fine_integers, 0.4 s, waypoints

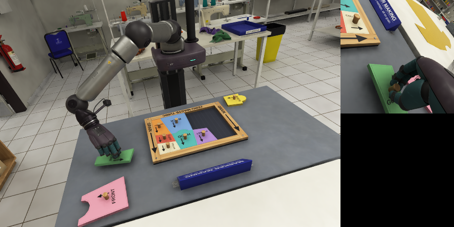R 558 -383 895, 10 3 -99, 81 58 9, 6, tips 15 36 124, 24 59 125, 6 56 125, -10 40 61, -21 40 56. Base. Camera 1116 -211 1431, -80 11 -59, 22 97 -12
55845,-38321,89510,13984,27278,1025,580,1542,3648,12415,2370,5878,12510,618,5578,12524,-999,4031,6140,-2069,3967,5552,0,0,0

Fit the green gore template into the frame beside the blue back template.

55847,-38306,90043,13998,27291,1029,0,1618,4438,12188,2307,5549,12418,603,5189,12347,-997,4078,5818,-2081,3984,5270,-1,-2,0
